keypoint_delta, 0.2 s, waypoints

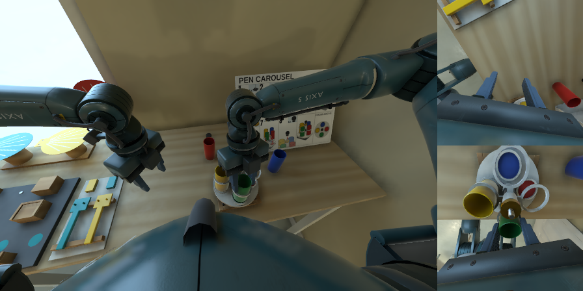R 66 355 193, 10 97 -21, 90 0 43, 41. L -173 338 203, 1 100 1, 40 -1 91, 54. Base. Head -5 47. Camera 471, 0 73 68, 100 0 0

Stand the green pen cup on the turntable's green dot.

R500508499505500505495500499 L499500500501499500503500500 B500500500 E501500
